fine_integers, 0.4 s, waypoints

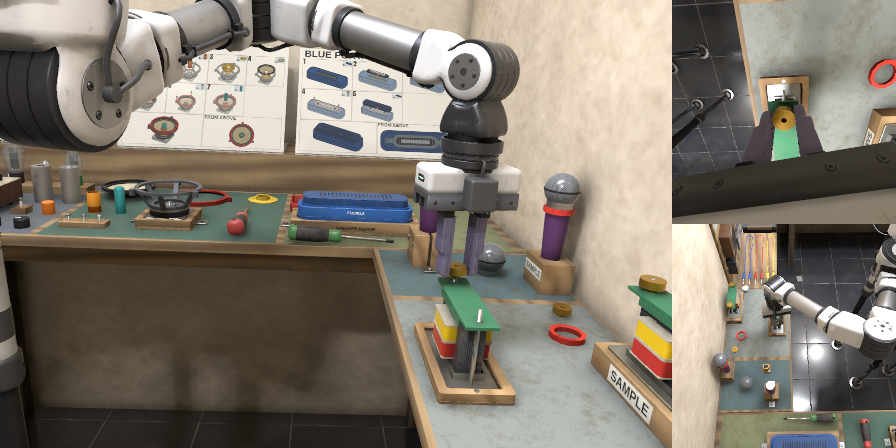R 661 -41 104, 0 0 -100, 99 -13 0, 24. Base. Camera 316 -563 329, 32 90 -29, 94 -32 5
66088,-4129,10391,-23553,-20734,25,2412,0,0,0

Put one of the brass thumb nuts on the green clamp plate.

66076,-4129,9956,-20115,-24082,32,25,13,1,0
